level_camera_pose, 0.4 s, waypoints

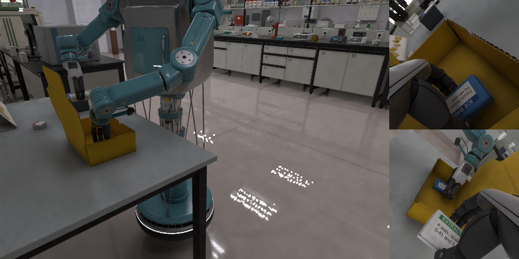R -472 295 1022, 0 100 0, 42 0 -91, 47, tips 14 12 124, 21 73 125, 4 74 125. L -332 425 819, 0 100 0, 65 0 -76, 51, tips 15 -14 124, 21 -79 125, 4 -80 125. Base. Camera 1247, 0 41 91, 100 1 0
R382574506500600500542500409047t500500500i500500500m500500500 L417606455500600500565500424051t500500500i500500500m500500500 B500500500

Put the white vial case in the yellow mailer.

R382574505500600500542500409032t501522497i500487497m500492498 L417606455500600500565500424054t500502500i500498500m500499500
